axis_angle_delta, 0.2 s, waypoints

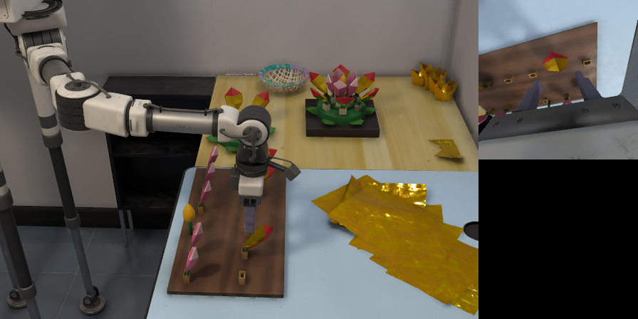R 810 -297 125, -4 -1 -100, 10 -100 0, 65. Base. Camera 999 -1337 942, -17 83 -54, 98 18 -3

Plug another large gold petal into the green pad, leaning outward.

position: 0.0 0.2 -2.0; rotation: -0.27 -0.87 -0.41 0.6
base: 0.0 0.0 0.0
